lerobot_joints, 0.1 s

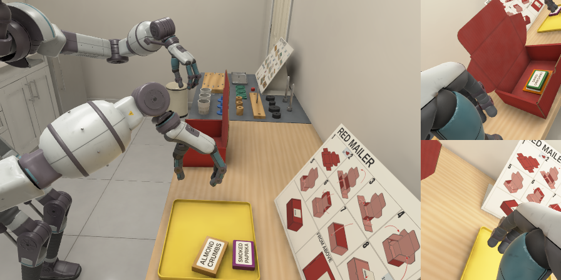R joints 76 50 -40 105 45 -83 40, 794 -312 973, -1 0 -100, 100 -6 -1, 72, tips 21 12 153, 30 104 155, 6 104 155. L joints 78 60 -39 118 69 -71 15, 698 243 1055, 8 -5 -99, -84 53 -10, 30, tips 21 -33 153, 29 -83 155, 6 -83 155. Torso joints 442. Base. Camera 847 -1011 1460, -3 88 -47, 100 4 3
{"right_j1.pos": 76.2, "right_j2.pos": 50.2, "right_j3.pos": -40.2, "right_j4.pos": 104.6, "right_j5.pos": 44.6, "right_j6.pos": -82.7, "right_j7.pos": 39.7, "right_grip.pos": 60, "right_thumb_x.pos": 21.3, "right_thumb_y.pos": 11.8, "right_thumb_z.pos": 153.2, "right_index_x.pos": 30.2, "right_index_y.pos": 103.9, "right_index_z.pos": 154.8, "right_middle_x.pos": 5.8, "right_middle_y.pos": 103.9, "right_middle_z.pos": 154.7, "left_j1.pos": 77.8, "left_j2.pos": 59.8, "left_j3.pos": -38.6, "left_j4.pos": 117.9, "left_j5.pos": 69.4, "left_j6.pos": -71.1, "left_j7.pos": 14.9, "left_grip.pos": 25, "left_thumb_x.pos": 21.5, "left_thumb_y.pos": -32.9, "left_thumb_z.pos": 152.9, "left_index_x.pos": 29.4, "left_index_y.pos": -82.7, "left_index_z.pos": 154.6, "left_middle_x.pos": 5.7, "left_middle_y.pos": -83.2, "left_middle_z.pos": 154.6, "t1.pos": 441.6, "forward.pos": 0.0, "left.pos": 0.0, "turn_left.pos": 0.0}

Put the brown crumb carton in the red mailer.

{"right_j1.pos": 75.6, "right_j2.pos": 53.1, "right_j3.pos": -38.9, "right_j4.pos": 100.6, "right_j5.pos": 44.7, "right_j6.pos": -80.4, "right_j7.pos": 38.8, "right_grip.pos": 60, "right_thumb_x.pos": 21.2, "right_thumb_y.pos": 11.4, "right_thumb_z.pos": 152.8, "right_index_x.pos": 30.2, "right_index_y.pos": 103.8, "right_index_z.pos": 154.8, "right_middle_x.pos": 5.8, "right_middle_y.pos": 103.5, "right_middle_z.pos": 154.7, "left_j1.pos": 77.9, "left_j2.pos": 59.7, "left_j3.pos": -38.6, "left_j4.pos": 117.9, "left_j5.pos": 69.4, "left_j6.pos": -71.3, "left_j7.pos": 15.0, "left_grip.pos": 25, "left_thumb_x.pos": 21.1, "left_thumb_y.pos": -32.2, "left_thumb_z.pos": 153.0, "left_index_x.pos": 29.4, "left_index_y.pos": -82.7, "left_index_z.pos": 154.7, "left_middle_x.pos": 5.7, "left_middle_y.pos": -83.1, "left_middle_z.pos": 154.6, "t1.pos": 441.2, "forward.pos": 0.0, "left.pos": 0.0, "turn_left.pos": 0.0}
